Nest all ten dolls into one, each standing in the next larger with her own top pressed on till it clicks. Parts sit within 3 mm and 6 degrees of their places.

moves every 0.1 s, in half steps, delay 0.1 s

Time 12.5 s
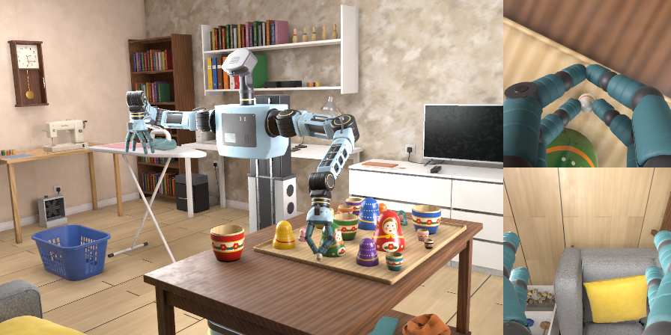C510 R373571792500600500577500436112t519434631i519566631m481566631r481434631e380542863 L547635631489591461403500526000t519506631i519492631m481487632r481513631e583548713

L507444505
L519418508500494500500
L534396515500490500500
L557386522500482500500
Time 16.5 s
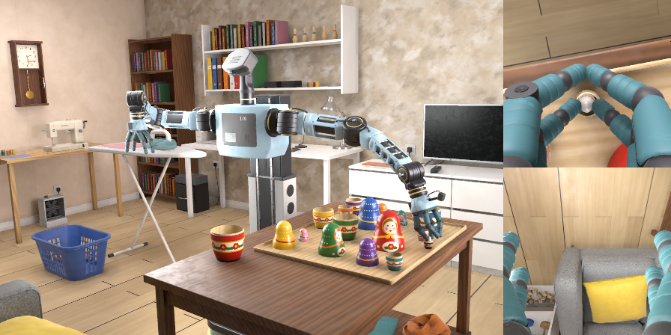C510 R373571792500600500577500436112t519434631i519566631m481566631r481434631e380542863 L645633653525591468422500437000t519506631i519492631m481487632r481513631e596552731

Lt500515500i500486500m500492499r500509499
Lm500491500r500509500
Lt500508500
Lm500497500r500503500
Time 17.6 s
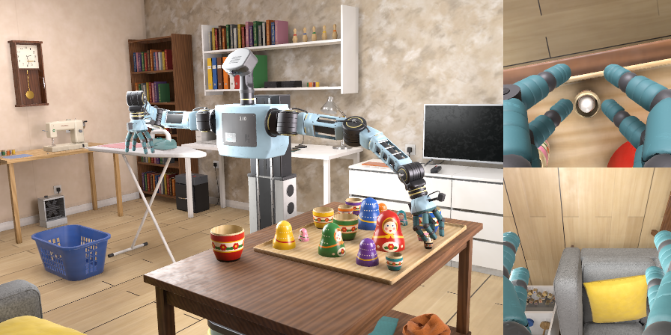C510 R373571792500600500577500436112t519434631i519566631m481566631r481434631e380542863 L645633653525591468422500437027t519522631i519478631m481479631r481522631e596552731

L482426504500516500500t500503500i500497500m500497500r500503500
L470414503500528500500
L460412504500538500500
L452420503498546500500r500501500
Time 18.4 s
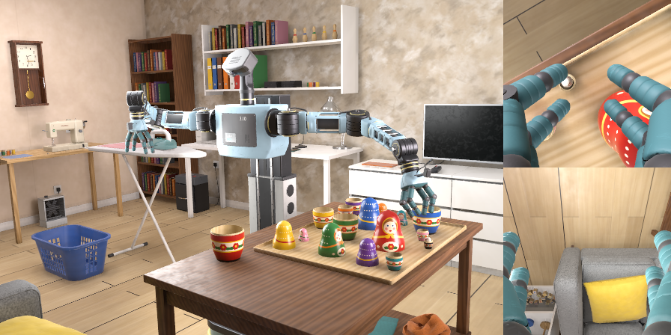C510 R373571792500600500577500436112t519434631i519566631m481566631r481434631e380542863 L634611653513591461405500468033t519525631i519476631m481476631r481525631e601545745

L444466504500550502500e505508524
L444470504500552502500
L444472504500552502500
L444474504500550502500
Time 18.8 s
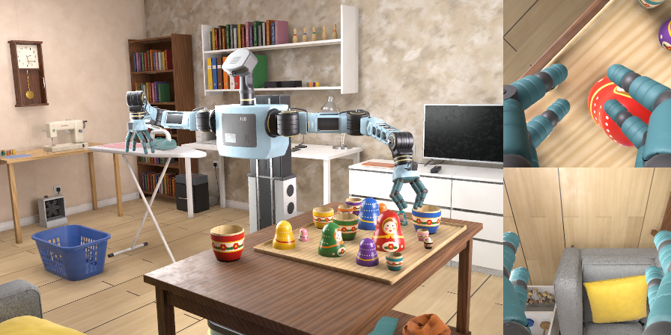C510 R373571792500600500577500436112t519434631i519566631m481566631r481434631e380543863 L625606654503591459400500495033t519525631i519476631m481476631r481525631e602546749

L444476504500550500500
L444478504500550500500
L446484504500550500500
L452496503500544502500
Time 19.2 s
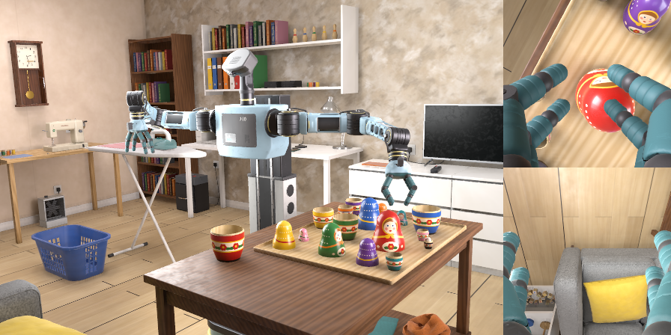C510 R373571792500600500577500436112t519434631i519566631m481566631r481434631e380543863 L616603654492591460402501522033t519525631i519475631m481476631r481525631e602546750

L460506502500536502500
L474508501500524502500
hold
hold
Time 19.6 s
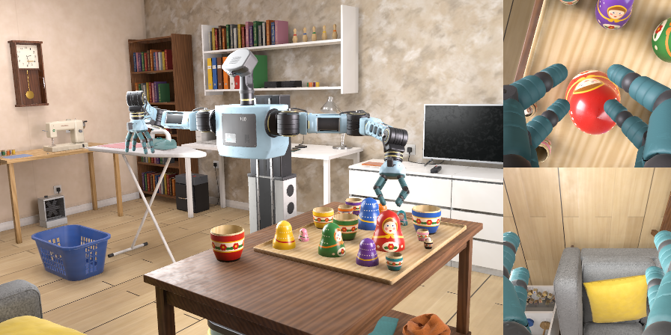C510 R373571792500600500577500436112t519434631i519566631m481566631r481434631e380543863 L609603654484591463408500540033t519525631i519475631m481476631r481525631e602546749

hold
hold
B499500500
B490500503
B476500508
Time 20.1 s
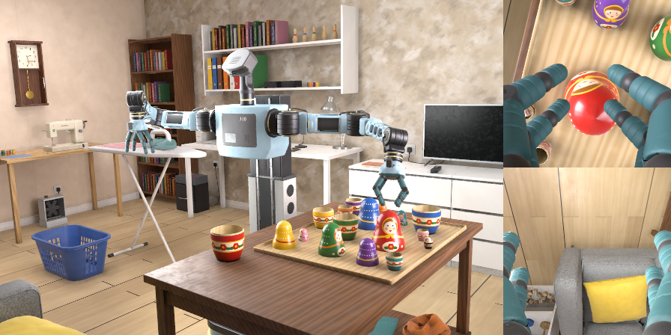C510 R373571792500600500577500436112t519434631i519566631m481566631r481434631e380543863 L609603654483591463409500541033t519525631i519475631m481476631r481525631e602547749

L505498508 B462500512
B458501513
B464501511
B480500507
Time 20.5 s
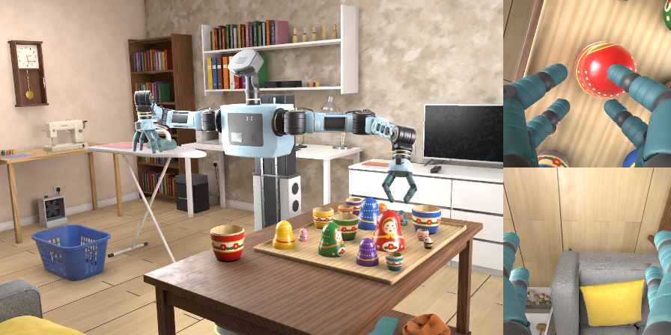C510 R383570799500600500579500438112t519434631i519566631m481566631r481434631e387543870 L622603668484591462408500538033t519525631i519475631m481476631r481525631e613547762

hold
B500500500
B499500500
B497500501
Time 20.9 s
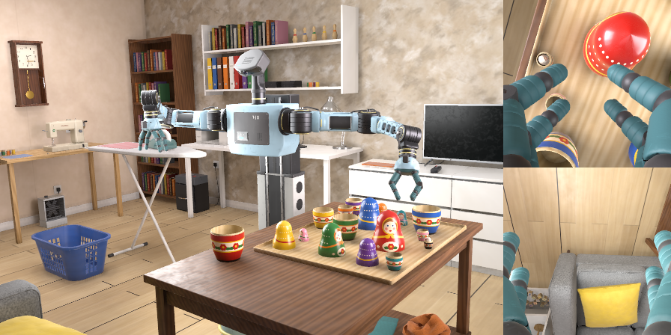C510 R386571800500600500580500439112t519434631i519566631m481566631r481434631e390543872 L627604672485591462407500537033t519525631i519475631m481476631r481525631e616547767

B496500502
B495500502
B494500502
B493500502
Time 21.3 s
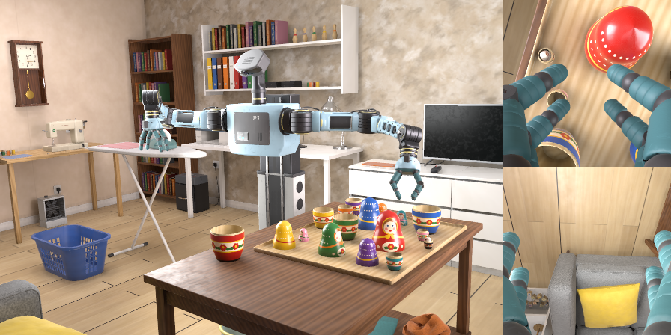C510 R387570802500600500580500440112t519434631i519566631m481566631r481434631e391543873 L629603675485591462407500537033t519525631i519475631m481476631r481525631e618547769

B493500502
B492500502
B491500503
B491501503
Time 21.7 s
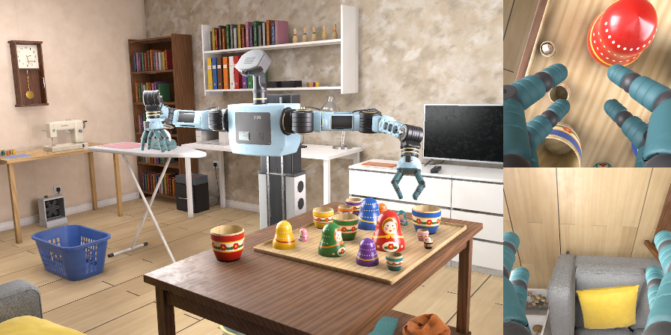C510 R389571803500600500580500440112t519434631i519566631m481566631r481434631e392543874 L631604677485591462407500536033t519525631i519475631m481476631r481525631e620547772

B490501503
B490500503
B489500504
B489500504
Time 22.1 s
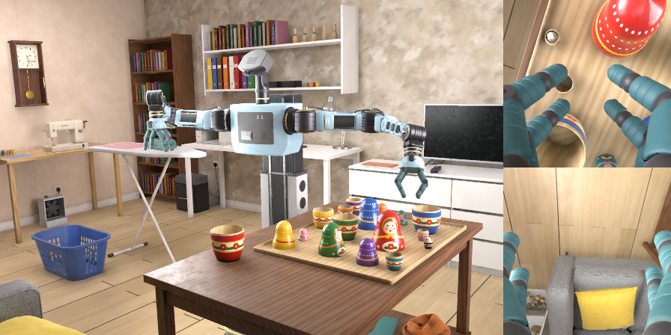C510 R392571805500600500581500441112t519434631i519566631m481566631r481434631e394543876 L635604681485591462407500536033t519525631i519475631m481476631r481525631e623547776

B489500504
B489500503
B489500503
B489500504
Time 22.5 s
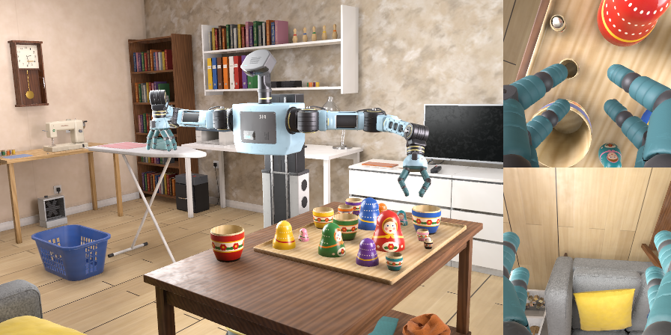C510 R395571807500600500581500442112t519434631i519566631m481566631r481434631e396543879 L640603687486591462406500535033t519525631i519475631m481476631r481525631e626547781

B489500504
B489500503
B489500503
B490500504
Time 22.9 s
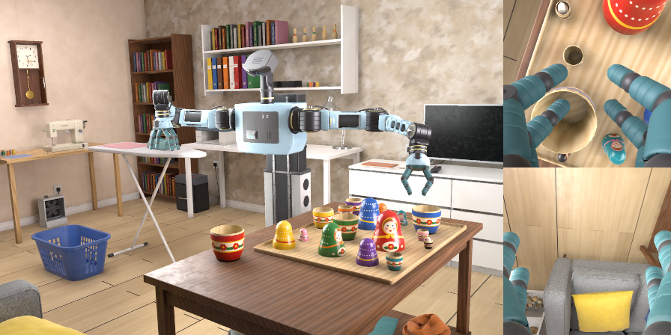C510 R398571810500600500582500443112t519434631i519566631m481566631r481434631e399543881 L644604692486591462406500534033t519525631i519475631m481476631r481525631e629547786

B490501503
B491501503
B491500503
B492500503
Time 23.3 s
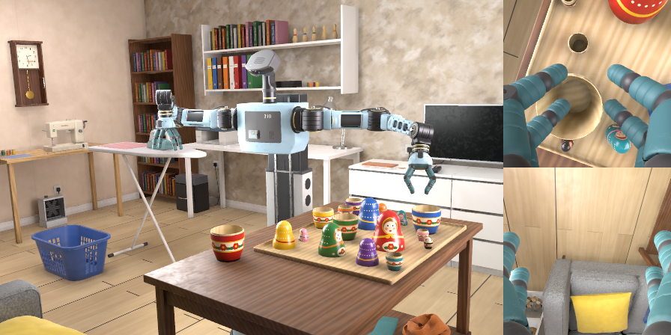C510 R401571812500600500582500443112t519434631i519566631m481566631r481434631e401543883 L648603696487591462406500533033t519525631i519475631m481476631r481525631e632547790

B493500502
B494500502
B495500502
B496500501
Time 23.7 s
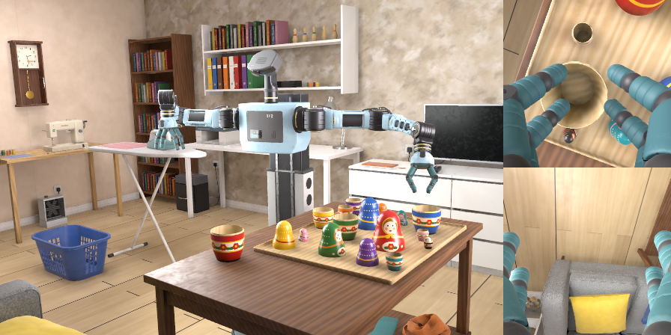C510 R403571814500600500583500444112t519434631i519566631m481566631r481434631e402543885 L651603699487591462405500532033t519525631i519475631m481476631r481525631e635547793

B497500501
B497500501
hold
hold
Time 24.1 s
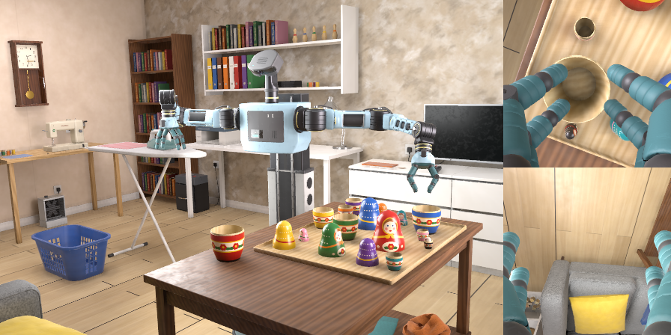C510 R404571814500600500583500444112t519434631i519566631m481566631r481434631e403543886 L652603701487591462405500532033t519525631i519475631m481476631r481525631e636547795

hold
hold
hold
hold
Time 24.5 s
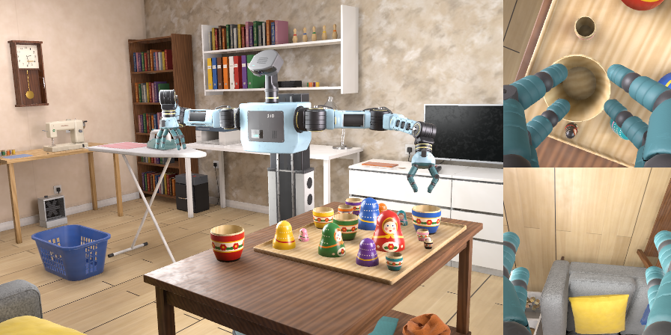C510 R404571814500600500583500444112t519434631i519566631m481566631r481434631e403543886 L652604701487591462405500532033t519525631i519475631m481476631r481525631e636547795

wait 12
L500500504
L505506512500502500500
L512514521500504500500
L521524532500506500500
L531534543500508500500
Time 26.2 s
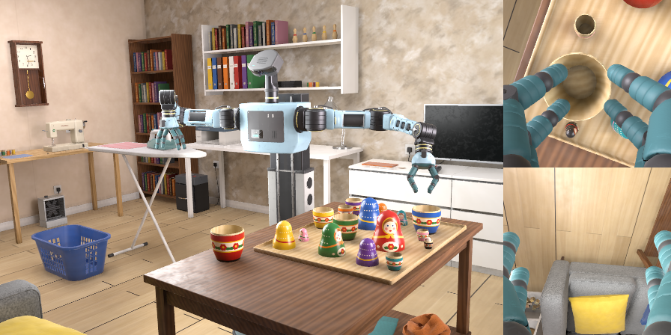C510 R404571814500600500583500444112t519434631i519566631m481566631r481434631e403543886 L653605703487591462406500533033t519525631i519475631m481476631r481525631e636547796

L542548556500510500500
L549556567500512500500
L554562573500512500500
L550560571500512500500e497532528
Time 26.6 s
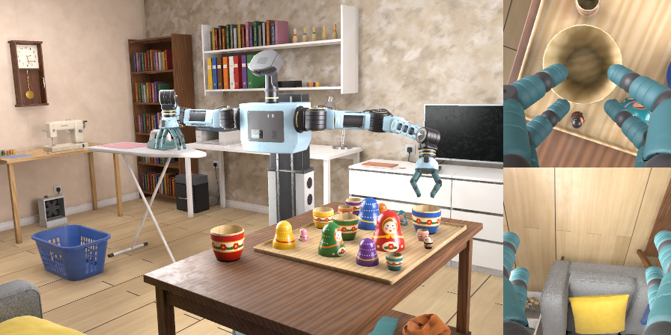C510 R404571814500600500583500444112t519434631i519566631m481566631r481434631e403543886 L658611710485591462407500537033t519525631i519475631m481476631r481525631e636549799

L543550560500510500500
L531536545500508500500
L519522528
hold
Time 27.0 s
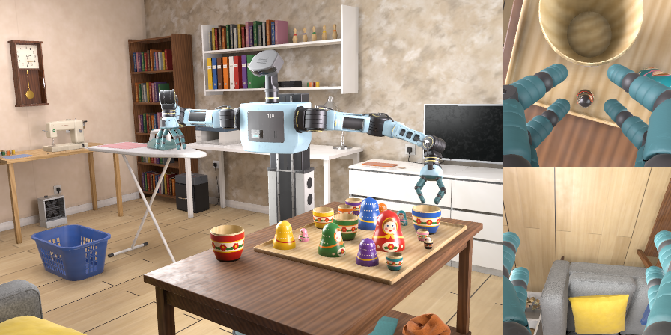C510 R404571814500600500583500444112t519434631i519566631m481566631r481434631e403543886 L666620719482591463410500543033t519525631i519475631m481476631r481525631e635554803

hold
hold
hold
L500518502
L500542500
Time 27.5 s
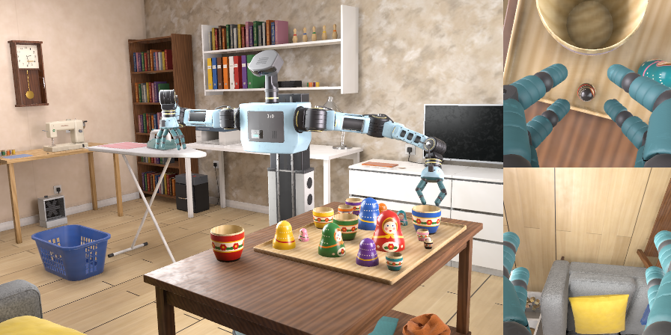C510 R404571814500600500583500444112t519434631i519566631m481566631r481434631e403543886 L667621721482591463410500543033t519525631i519475631m481476631r481525631e635554803

L498568500
L498582500
L498576500
L500558502
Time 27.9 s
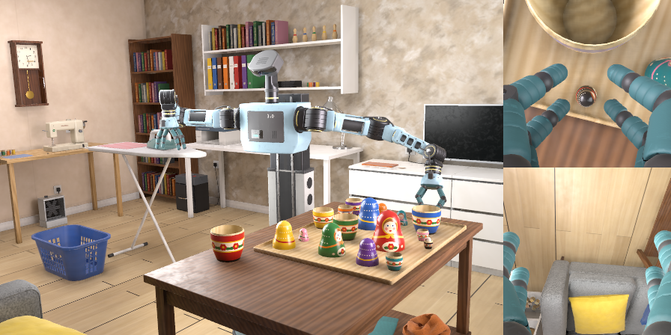C510 R404571814500600500583500444112t519434631i519566631m481566631r481434631e403543886 L667630721482591464410499544033t519525631i519475631m481476631r481525631e635558801

L500534502
L500516502500500498500
hold
Lt500495500i500504500m500505500r500495500
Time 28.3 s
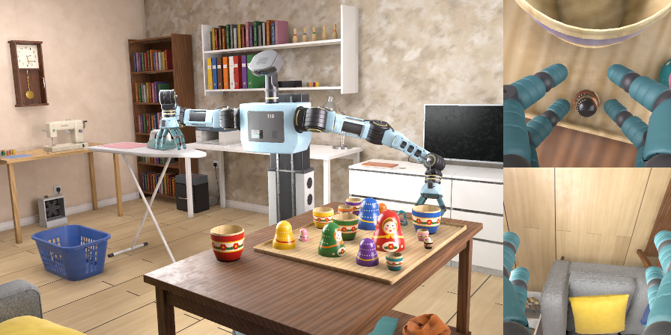C510 R404571814500600500583500444112t519434631i519566631m481566631r481434631e403543886 L667638721482591463410500544033t519525631i519475631m481476631r481525631e634561799

hold
Li500504500m500505500
Lt500495500i500504500m500505500r500495500
Lt500495500i500504500m500505500r500495500
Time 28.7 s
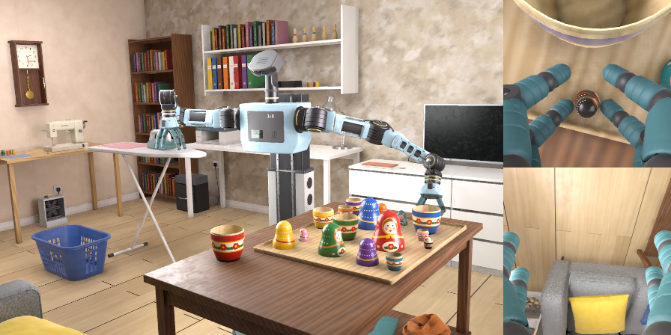C510 R404571814500600500583500444112t519434631i519566631m481566631r481434631e403543886 L667638721482591463410500544025t519520631i519479631m481480631r481520631e634561799

Li500504500m500505500r500495500
Lt500495500i500504500m500505500r500495500
Lt500495500i500504500m500499500r500501500
Li500504500m500499499
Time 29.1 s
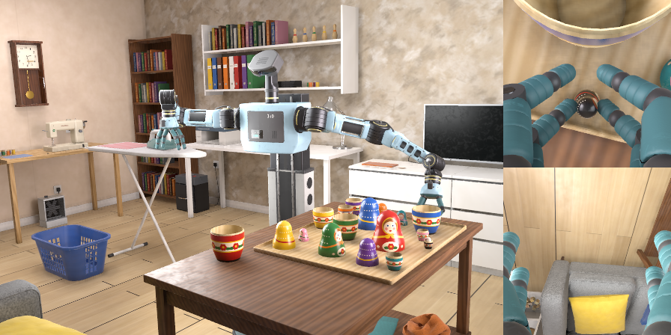C510 R404571814500600500583500444112t519434631i519566631m481566631r481434631e403543886 L667638721482591463410500544016t519515631i519483631m481483631r481517631e634561799

Lt500495500i500504500r500501499
Lt500495500i500504500
Lt500495500i500504500
Lt500495500i500499500m500499500
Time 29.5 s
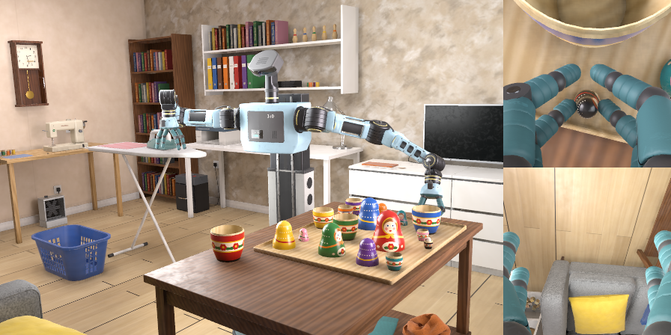C510 R404571814500600500583500444112t519434631i519566631m481566631r481434631e403543886 L667638721482591463410500544006t519509631i519487631m481482631r481518631e634561799

Lt500498499i500503499m500503499r500496499
Lt500499499i500504499m500505499r500495499
Lt500499500i500504500m500504500r500496500
Li500503501m500498501r500501501
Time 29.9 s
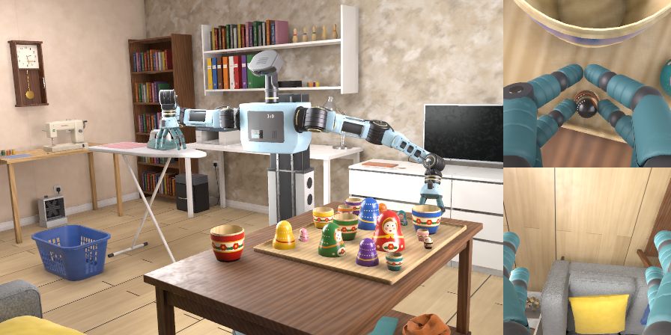C510 R404571814500600500583500444112t519434631i519566631m481566631r481434631e403543886 L667638721482591463410500544000t519505630i519490630m481483630r481517631e634561799

Li500503501
Li500505500r500501500
Lt500498499i500503498m500504499r500496499
Lt500497498i500504497m500506498r500494498
Li500504498
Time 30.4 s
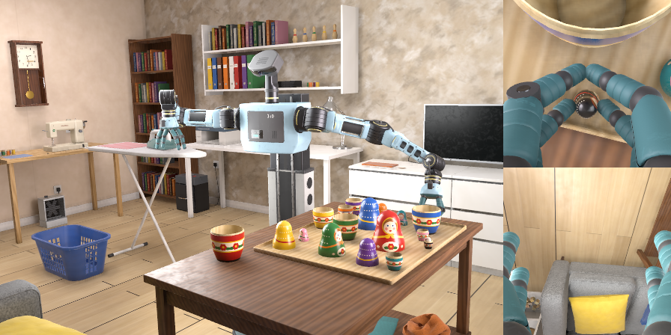C510 R404571814500600500583500444112t519434631i519566631m481566631r481434631e403543886 L667638721482591463410500544000t519506631i519492632m481482631r481517631e634561799

Lt500497499m500505499
hold
hold
L500490502
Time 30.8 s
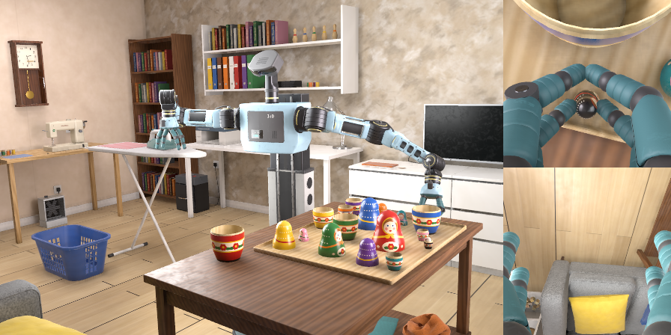C510 R404571814500600500583500444112t519434631i519566631m481566631r481434631e403543886 L667638721482591463410500544000t519505631i519492631m481483631r481516631e634561799

L500482502i500504498
L500462502
L500442500500498500500
L501412492500492500500e506468517
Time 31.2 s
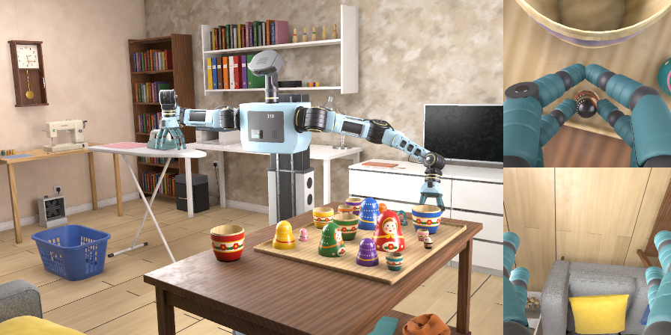C510 R404571814500600500583500444112t519434631i519566631m481566631r481434631e403543886 L667636721482591463410500543000t519505631i519492631m481483631r481516631e634560800

L502390482500486500500
L506382465500474500500
L509390451500464500500
L512412438498456500500
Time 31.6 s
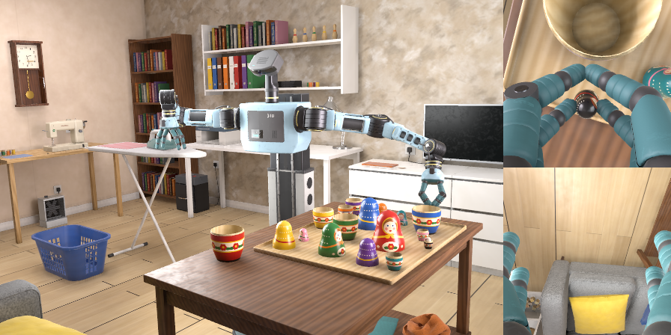C510 R404571814500600500583500444112t519434631i519566631m481566631r481434631e403542886 L667621719485592463407500537000t519505631i519492631m481483631r481516631e635554802

L513436432498450500500
L515456428498448500500
L513468428498448500500
L513474434498452500500
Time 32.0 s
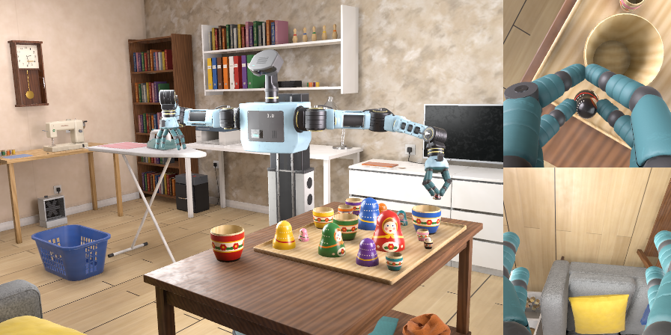C510 R404571814500600500583500444112t519434631i519566631m481566631r481434631e403542886 L670609708495591460401500513000t519505631i519492631m481483631r481516631e636547797

L510480445500458500500
L508486463500472498500
L504492479500484498500
hold
